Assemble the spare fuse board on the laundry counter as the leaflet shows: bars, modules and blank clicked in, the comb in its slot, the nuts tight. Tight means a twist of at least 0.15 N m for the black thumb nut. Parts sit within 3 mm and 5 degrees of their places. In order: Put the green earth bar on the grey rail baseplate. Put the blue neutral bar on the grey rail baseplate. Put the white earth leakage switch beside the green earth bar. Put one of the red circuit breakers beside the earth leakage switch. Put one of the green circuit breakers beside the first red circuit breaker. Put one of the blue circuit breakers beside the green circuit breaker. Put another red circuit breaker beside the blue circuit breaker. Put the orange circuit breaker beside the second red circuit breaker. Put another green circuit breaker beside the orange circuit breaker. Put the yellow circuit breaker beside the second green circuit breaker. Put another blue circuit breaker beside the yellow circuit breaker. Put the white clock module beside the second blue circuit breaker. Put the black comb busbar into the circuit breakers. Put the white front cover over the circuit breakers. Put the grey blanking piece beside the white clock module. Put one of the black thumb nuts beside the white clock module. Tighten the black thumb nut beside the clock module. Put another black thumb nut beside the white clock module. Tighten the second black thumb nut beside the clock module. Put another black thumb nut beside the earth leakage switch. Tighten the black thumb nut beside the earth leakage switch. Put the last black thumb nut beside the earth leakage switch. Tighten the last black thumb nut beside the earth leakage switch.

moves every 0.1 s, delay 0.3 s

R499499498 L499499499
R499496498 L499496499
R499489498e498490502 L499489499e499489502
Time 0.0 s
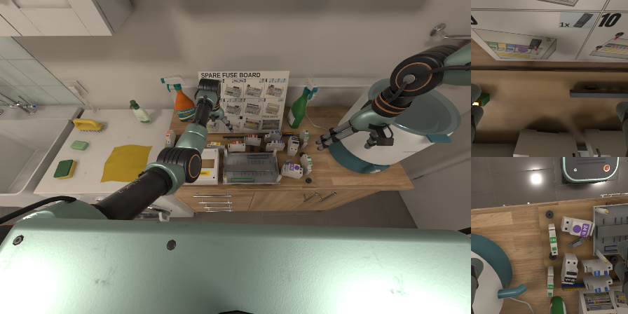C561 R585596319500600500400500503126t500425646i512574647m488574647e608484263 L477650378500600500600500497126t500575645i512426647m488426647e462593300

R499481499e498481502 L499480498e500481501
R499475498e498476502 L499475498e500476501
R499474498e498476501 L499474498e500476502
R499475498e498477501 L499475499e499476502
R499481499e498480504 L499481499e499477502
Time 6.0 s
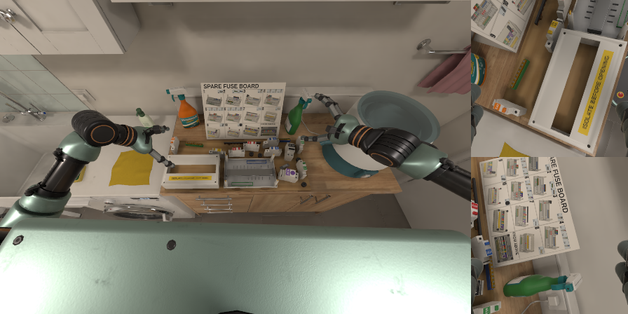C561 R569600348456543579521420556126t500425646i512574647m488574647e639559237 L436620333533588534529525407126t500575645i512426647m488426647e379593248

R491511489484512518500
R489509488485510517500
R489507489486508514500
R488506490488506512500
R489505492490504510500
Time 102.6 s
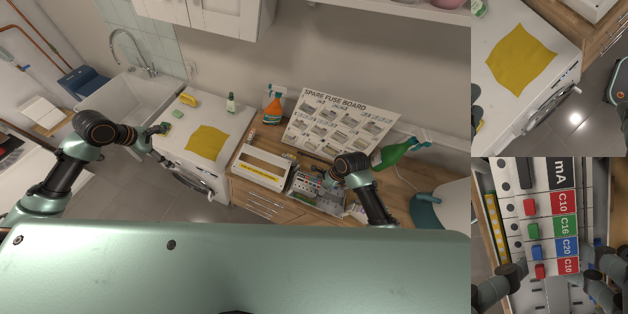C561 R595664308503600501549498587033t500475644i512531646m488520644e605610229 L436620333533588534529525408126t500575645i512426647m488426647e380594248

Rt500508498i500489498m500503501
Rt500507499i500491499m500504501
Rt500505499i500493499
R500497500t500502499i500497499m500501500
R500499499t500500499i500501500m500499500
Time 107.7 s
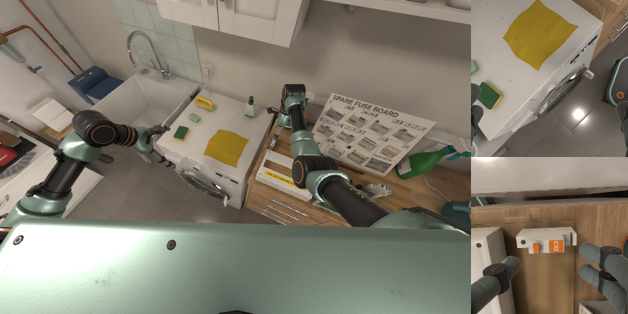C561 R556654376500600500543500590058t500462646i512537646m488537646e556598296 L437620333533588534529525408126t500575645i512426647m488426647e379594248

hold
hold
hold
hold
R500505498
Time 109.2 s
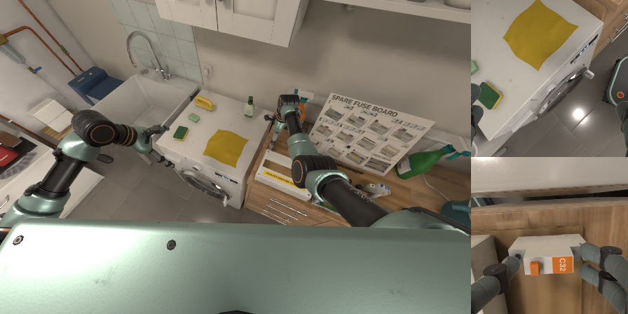C561 R554665376500600500543500590058t500462646i512537646m488537646e556598296 L436620333533588534529525407126t500575645i512426647m488426647e379593247

hold
R501498498
hold
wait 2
Rt500508500i500492500m500492500
Rt500504499i500498500m500498500
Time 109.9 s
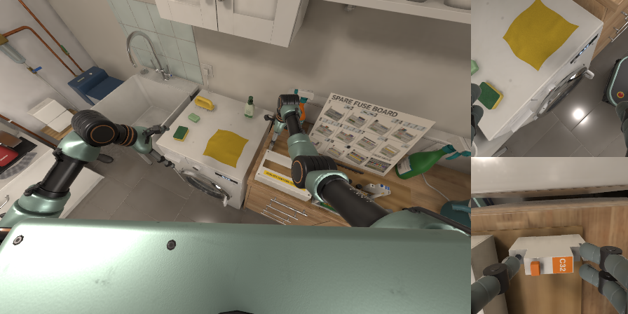C561 R554665376500600500543500590058t500462646i512537646m488537646e556598296 L436620333533588534529525407126t500575645i512426647m488426647e379593247

Rt500515497i500489499m500489499
Rt500505500i500495500m500495500
Rt500498501i500495500
Rt500505500i500495500m500497500
Rt500519494i500487497m500487497
Rt500529489i500480494m500480494
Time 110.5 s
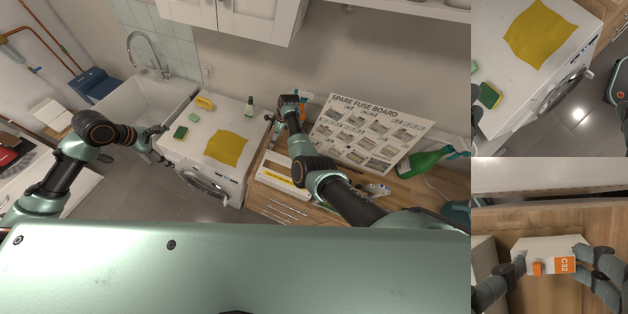C561 R554665376500600500543500590042t500471645i512530647m488529646e556598296 L436620333533588534529525407126t500575645i512426647m488426647e379593247

R501496498t500525490m500483495
R501491498t500520493m500493499
R506482494500499500500t500513496i500481496m500504502
R515472486501497500500t500509498i500484497m500508503
R526468475501495500500t500506499i500486498m500509503
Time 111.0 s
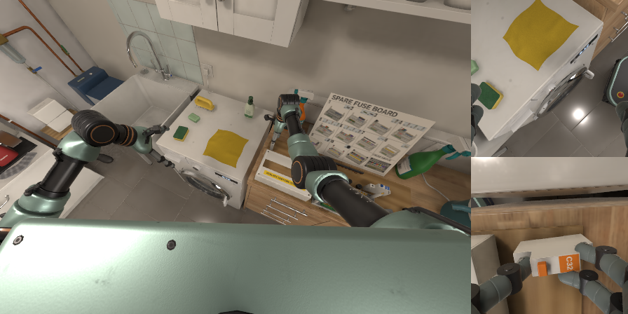C561 R554664375500600500543500590030t500477644i512533647m488515643e556598296 L436620333533588534529525407126t500575645i512426647m488426647e379593247

R535469465501493500500t500503499i500488497m500509502
R542471459501491500500t500501500i500489498m500508502
R549472453503490499500t500501500i500490498
R553473449504489499500t500501500
R553480448503489499500m500502500
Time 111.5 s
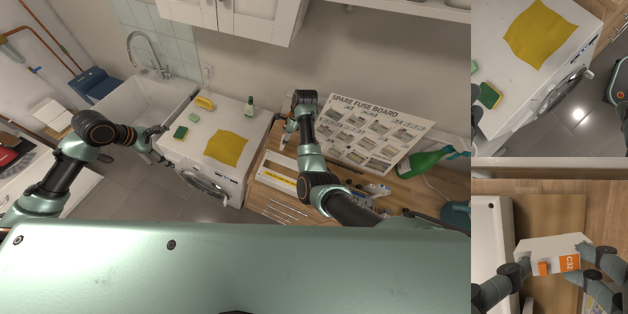C561 R566650365500600502536498593034t500476644i512533647m488522646e561607287 L436620333534588534529525407126t500575645i512426647m488426647e379593247

R550488451501489499500
R537495464498492499500
R524498477497495500500t500505499i500490498
R511499489
R504499496i500490498m500501500
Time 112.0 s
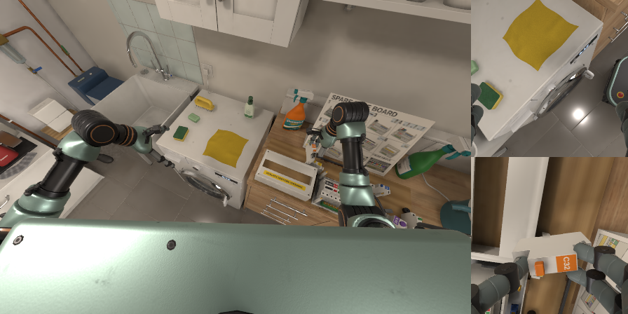C561 R590641340502600508517492598037t500474645i512531647m488524646e589613265 L436620333533588534529525407126t500575645i512426647m488426647e379593248

R500499499499500500500i500492498
hold
hold
hold
B500500492
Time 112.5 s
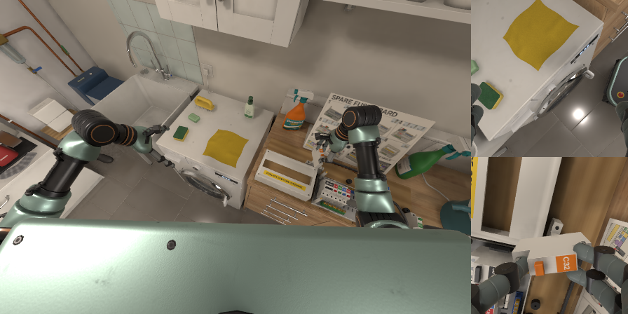C561 R595640336501600505514495599037t500474645i512531647m488524646e598611259 L436620333533588534529525407126t500575645i512426647m488426647e379593247

B499500477
B499500459
B499500446
Ri500491498 B499500437
B498500433
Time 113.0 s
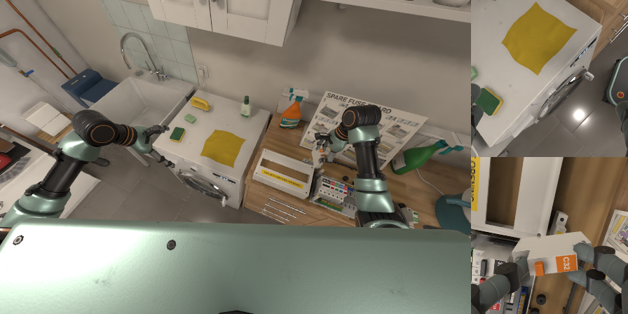C561 R595640336501600504515495599037t500474645i512531647m488524646e598611261 L436620333533588534529525407126t500575645i512426647m488426647e379593246

B498500433
B499500440
B499500451
B499500467
B499500486
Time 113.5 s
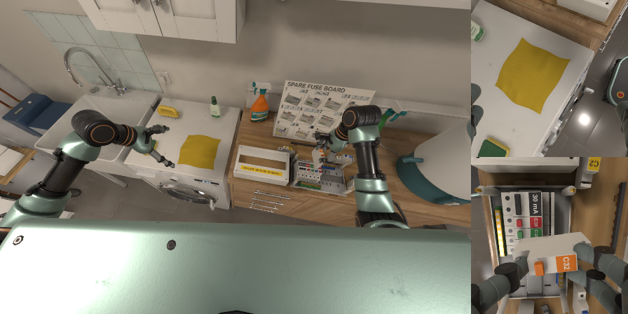C561 R595641336501600504515495599037t500474645i512531647m488524646e597611261 L436620333533588534529525407126t500575645i512426647m488426647e378593245

hold
hold
hold
hold
hold
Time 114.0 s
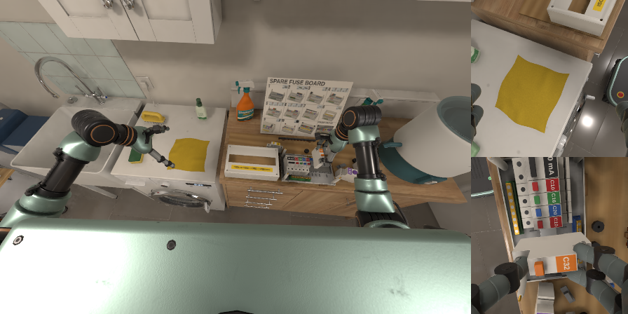C561 R595641336501600505515495599037t500474645i512531647m488524646e598611259 L436620333533588534529525407126t500575645i512426647m488426647e379593248

hold
hold
hold
hold
hold
R500505499499501500500
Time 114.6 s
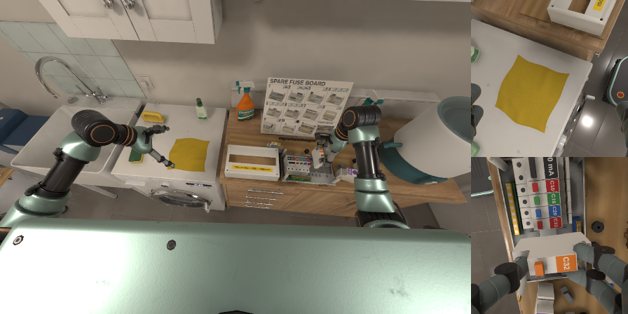C561 R595640336501600504515495599037t500474645i512531647m488524646e598611259 L436620333533588534529525407126t500575645i512426647m488426647e379593247

R500512499498501501500
R499524499497501501500
R500535499
R500538499499501500500
R500532498
R500524498
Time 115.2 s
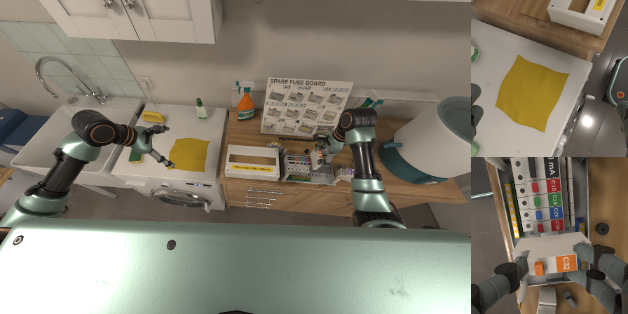C561 R594646336500600502516498599037t500474645i512531647m488524646e596612260 L436620333533588534529525407126t500575645i512426647m488426647e379593248

R500518498
R500514499
R500514499
R500511499
R500510498t500506498
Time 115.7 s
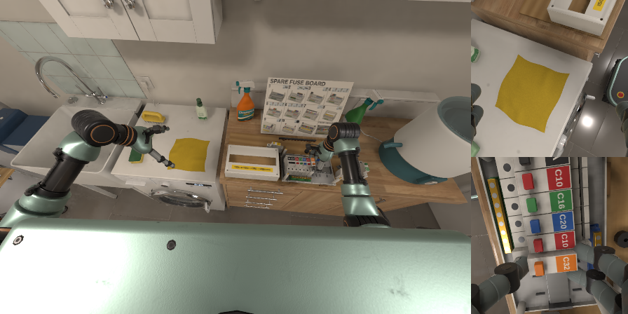C561 R595662336500600501517499599037t500474645i512531647m488524646e591615257 L436620333533588534529525407126t500575645i512426647m488426647e379593248

Rt500508498i500488498m500498500
Rt500509498m500494499
R501504499t500512497i500485498m500492498
R500499499m500493498
R500495498i500486498m500496499
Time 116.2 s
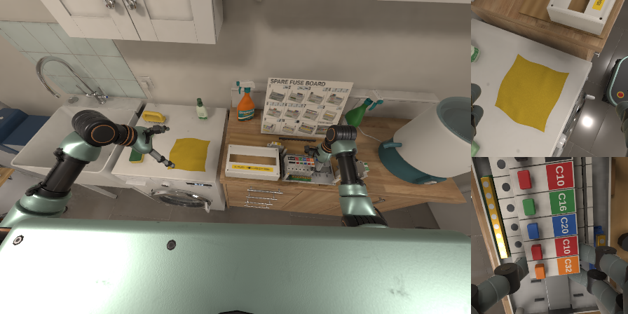C561 R595664337501600501517499599037t500475644i512531646m488525646e591615258 L436621334534588534529525408126t500575645i512426647m488426647e380594249

R500492498t500510498i500487498m500501500
Rt500507498i500489498m500503501
R500493499t500505498i500490498m500505501
R500494499t500503499i500491498m500505501
Rt500502500i500492499m500504501
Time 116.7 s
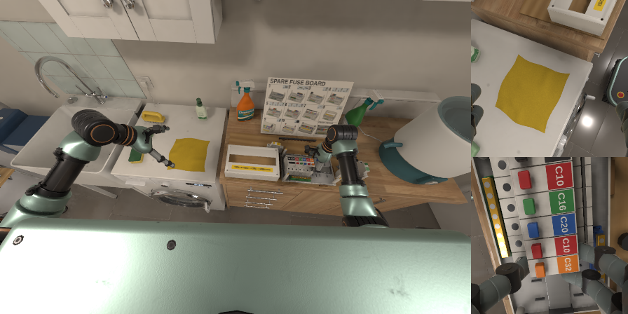C561 R594664336500600501517499599033t500475645i512532647m488519645e590615256 L436620333533588534529525407126t500575645i512426647m488426647e379593247

Ri500494499
R500499499t500501500i500498500m500499500
R500500499t500500499i500501500
Rt500498500i500502500m500500499
R500498498t500497500i500504500m500503500
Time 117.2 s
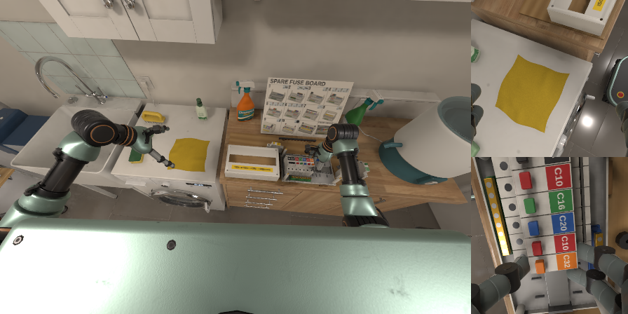C561 R594663336500600501517499599038t500474646i512532647m488524646e591615257 L436620333533588534529525407126t500575645i512426647m488426647e379593247

R500491498t500496500i500505500m500504500
R500483499t500491500i500507500m500513501
R501478500500501500500t500492500i500503499
R503479499500503500500t500494500i500500499
R510487498500512500500m500503500
R518495497500524501500i500499500
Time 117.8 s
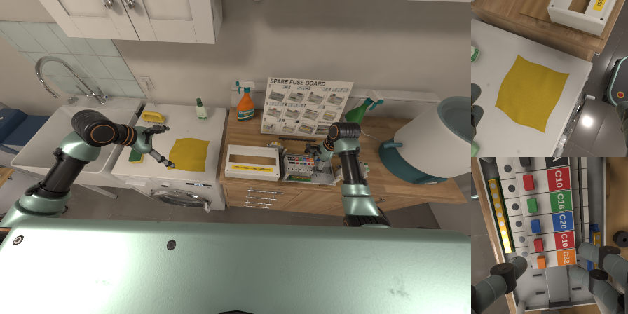C561 R594659336500600501517499599048t500468645i512537647m488529646e592615257 L436620333533588534529525407126t500575645i512426647m488426647e379593248

R529498497500538501500
R536500496500548501500
R540500496500553501500
R540500496500554501500
R540499497500554500500
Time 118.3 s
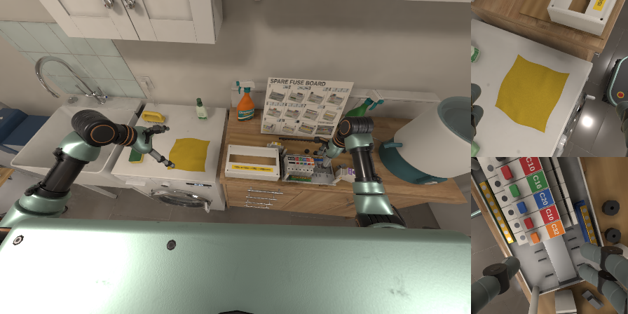C561 R601653336500600501547499588058t500462645i512538647m488537647e599611257 L436620333533588534529525407126t500575645i512426647m488426647e379593248

R540499497500554500500
R540499497500555500500
R540499496500555500500
R540498497500555500500
R541498496500556500500
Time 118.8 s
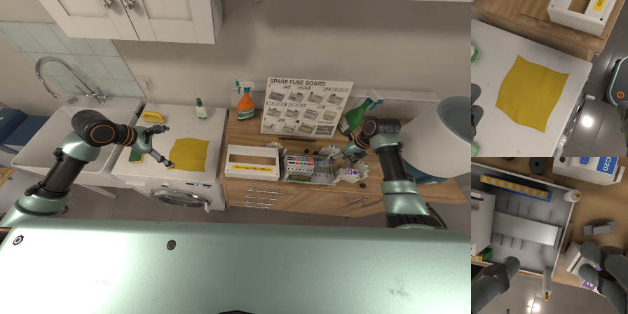C561 R622654335500600500599500511058t500462645i512537647m488537647e612602256 L436620333533588534529525407126t500575645i512426647m488426647e379593248

R539499496500554500500
R540499496500554500500
R537499497500552500500
R533499497500547499500
R524499498500534499500
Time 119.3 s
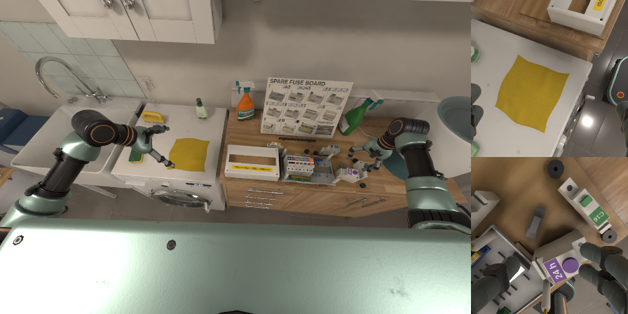C561 R643654333500600500564500423058t500462645i512537647m488537647e619594257 L436620333533588534529525407126t500575645i512426647m488426647e379593248

R515499498500521500500
R506498498500510500500
hold
R499499499
hold
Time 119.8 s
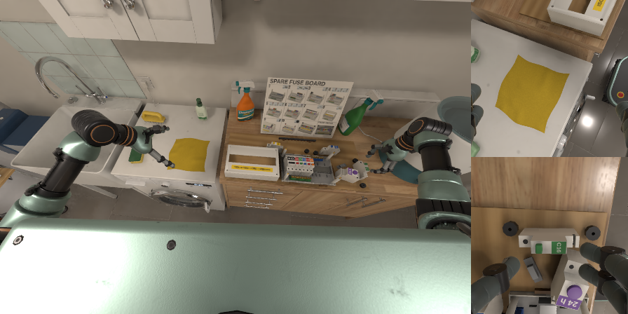C561 R658654332499600500498500400058t500462645i512537647m488537647e621590262 L436620333533588534529525407126t500575645i512426647m488426647e379593247

R499500499
R498505499
R497512499500500499500
R497520499
R497524499
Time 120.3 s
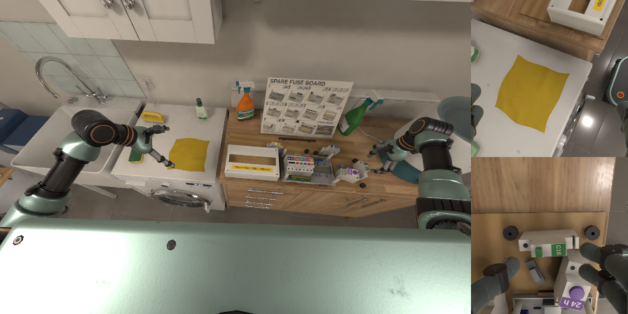C561 R659654332500600500494500400058t500462645i512537647m488537647e621590262 L436620333533588534529525407126t500575645i512426647m488426647e379593248

R498521499
R499512500
R500505500
hold
hold
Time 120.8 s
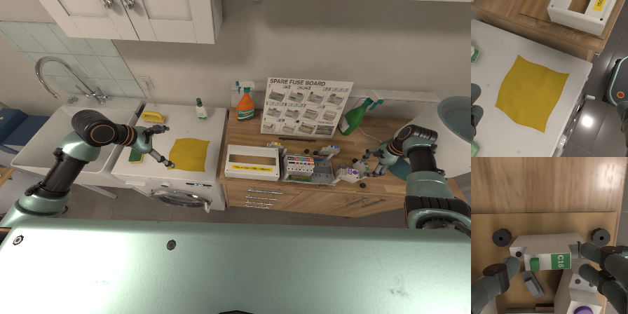C561 R658664332500600500494500400058t500462645i512537647m488537647e617593265 L436620333533588534529525407126t500575645i512426647m488426647e379593247

R499498498
hold
hold
Rt500504500i500496500m500496500
Rt500511500i500489500m500489500
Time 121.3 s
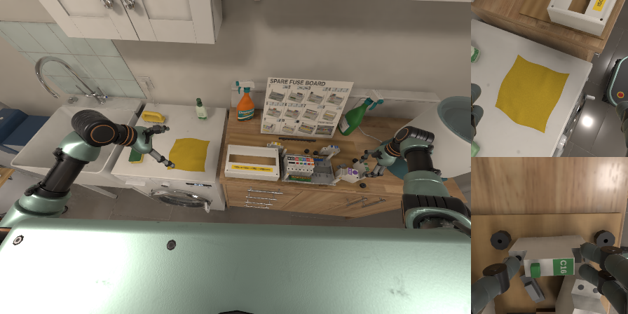C561 R658665333500600500494500400058t500462645i512537647m488537647e617593265 L436620333533588534529525407126t500575645i512426647m488426647e379593248

Rt500509499i500493499m500493499
Rt500502500i500498500m500498500
Rt500504499i500497499m500497499
Rt500514497i500489498m500489498
Rt500524492i500481495m500482495
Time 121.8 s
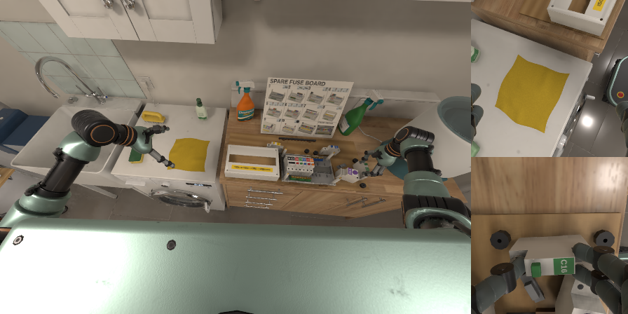C561 R658665333500600500494500400043t500470645i512530646m488529646e617593265 L436620333533588534529525407126t500575645i512426647m488426647e379593247

Rt500526490i500478494m500481494
R499497499t500520492i500481495m500491498
R498490499500498500500t500516495i500481496m500501502
R496479499501494500500t500511497i500484496m500508503
R489462500501483500500t500507499i500486497m500509503
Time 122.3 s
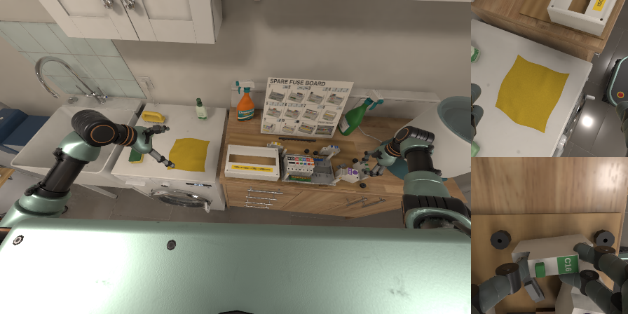C561 R658665333500600500494500400030t500476644i512531647m488515642e617593265 L436620333533588534529525407126t500575645i512426647m488426647e379593247

R480450499500471500500t500503500i500488498m500509503
R471452500500459500500t500501500i500489498m500508502
R465460501500450500500t500501500i500490498
R462476501500446500500t500501500i500492499
R463490501500447500500t500501500
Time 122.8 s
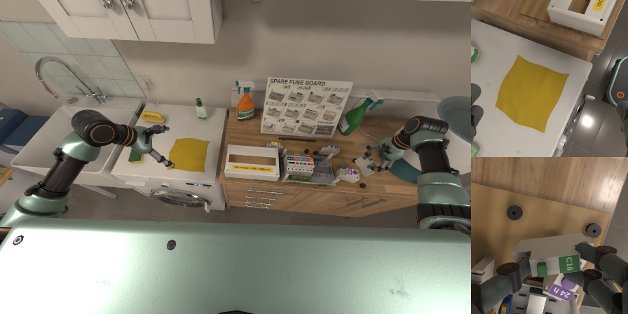C561 R650647333501600501532500405035t500475645i512532647m488523646e622590258 L436620333533588534529525407126t500575645i512426647m488426647e378593248

R463497501500447500500
R463499501500446500500i500494499
R464499501500446500500
R463499501500446499500t500502499
R464498501500447499500
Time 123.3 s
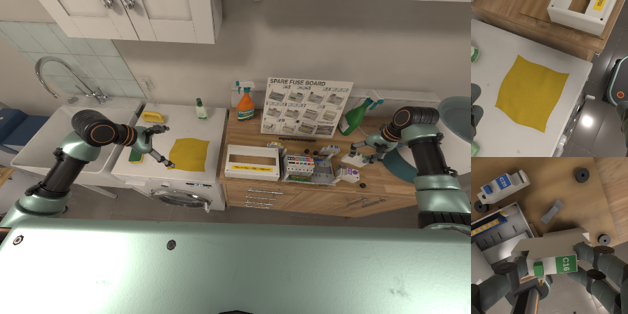C561 R633641334501600501593499463038t500473646i512531647m488525647e622592255 L436620333533588534529525407126t500575645i512426647m488426647e379593247

R464498501500447499500
R464499501500447499500t500504499i500491498m500501500
R464499501500447499500t500506499i500490498m500499500
R466499501500450499500
R469498501500454499500
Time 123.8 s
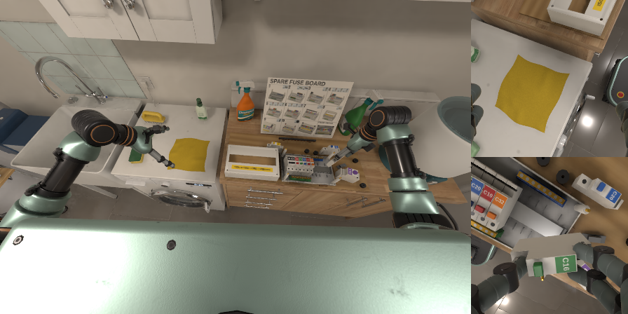C561 R614641335501600502583498556039t500472645i512531647m488525647e614600256 L436620333533588534529525407126t500575645i512426647m488426647e379593248

R478499500500466500500i500493499
R487499500500479500500t500505499m500501500
R494499499500490500500t500504499i500494499
Rt500503499m500502500
Ri500494499
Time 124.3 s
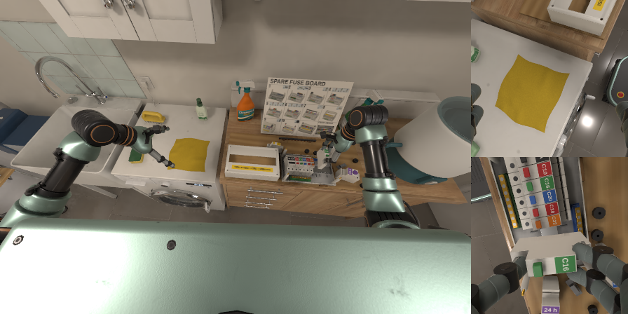C561 R600641336501600503521497598038t500473646i512530647m488524647e603608259 L436620333533588534529525407126t500575645i512426647m488426647e379593247

hold
R501500499t500504499i500492498m500499500
R501505499t500505499i500491498
R501512499499501500500t500506499
R501524499i500492498
R501534499499500501500t500505499i500493498
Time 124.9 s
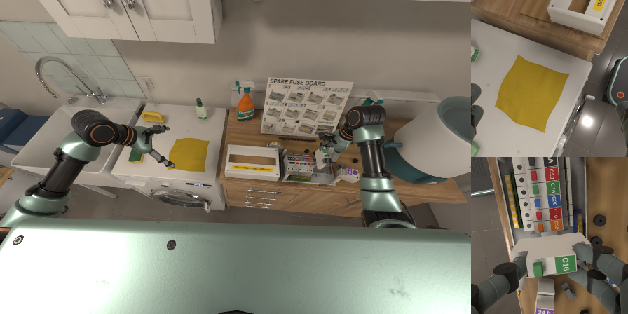C561 R599641336501600503515497599038t500472646i512530647m488525646e601609259 L436620333533588534529525407126t500575645i512426647m488426647e379593247

R500536498
R500532499t500504499i500494499m500501500
R500525499
R500518498
R500514498
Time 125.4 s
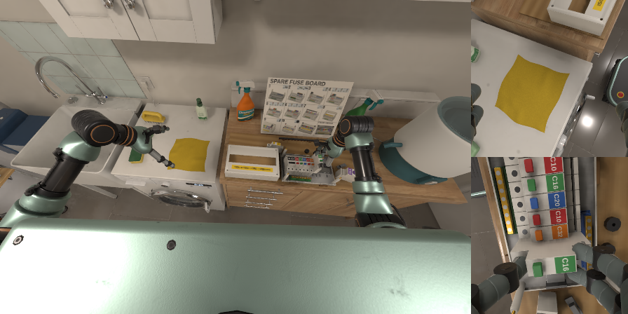C561 R599655336500600501516499599038t500473646i512530647m488525646e597612258 L436620333533588534529525407126t500575645i512426647m488426647e379593247

R500512499
R500511499i500492498m500499500
R501512498t500507499m500498500
R501512499t500509498i500490498m500494498
R501511499t500511497i500487498m500492498
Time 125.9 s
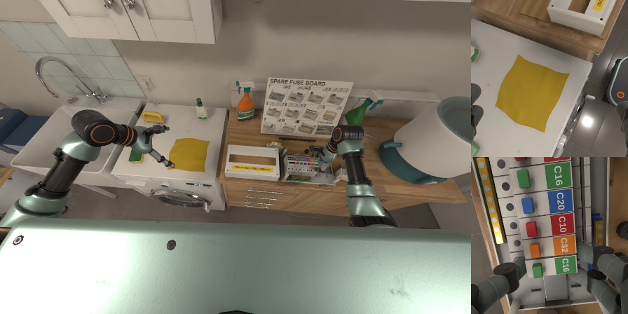C561 R599664337500600501516499599038t500472645i512530647m488525646e594614257 L436620333533588534529525408126t500575645i512426647m488426647e379593248

R501506499t500512497
R501501499
R501497499
R501494499t500510498i500488498m500499500
Rt500508498i500489498m500501500
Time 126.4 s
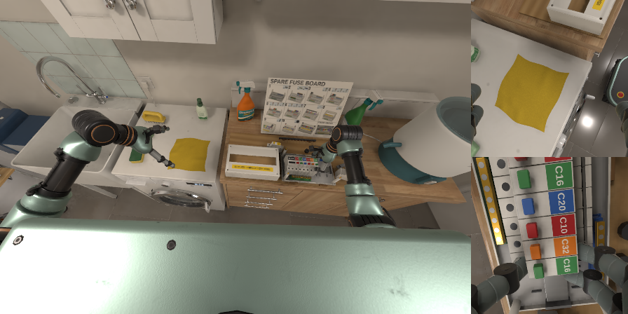C561 R599664337500600501516499599034t500474644i512531646m488520645e594614258 L436620334534588534529525408126t500575645i512426647m488426647e380594249

Rt500507499i500491499m500503501
R500495499t500505499i500492499m500504501
Rt500504499i500493499m500505501
Rt500502499i500495499m500503500
R500498499t500501500i500498500m500499500
